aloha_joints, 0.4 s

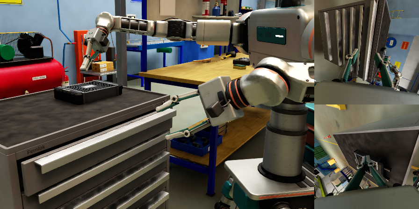R joints 97 21 -77 31 -88 80 -156, 858 -205 1005, 37 62 -69, -51 -48 -71, 0. L joints 33 83 -31 110 120 -36 57, 623 392 958, 67 -57 -48, 26 -42 87, 60. Torso joints 226. Camera 776 1101 1205, -16 -95 -27, -99 17 1
[0.583, 1.443, -0.537, 1.923, 2.098, -0.631, 1.003, 0.42, 1.701, 0.370, -1.345, 0.546, -1.529, 1.399, -2.727, 0.00, 0.226]

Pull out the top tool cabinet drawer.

[0.701, 1.052, -0.553, 1.552, 2.009, -0.661, 0.890, 0.42, 1.701, 0.300, -1.322, 0.376, -1.503, 1.411, -2.818, 0.00, 0.227]
